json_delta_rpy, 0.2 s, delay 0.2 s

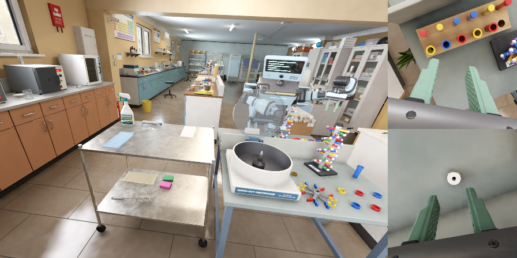R 625 -117 91, 0 1 -100, 13 99 1, 36. L 536 249 334, 21 -13 -97, -52 -85 0, 36. Base. Camera 1801 -595 618, -91 -10 -40, -14 99 6

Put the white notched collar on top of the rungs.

{"right": {"position": {"x": 0.0, "y": 1.0, "z": -9.0}, "rotation": {"roll": 0.0, "pitch": 0.0, "yaw": 4.0}}}
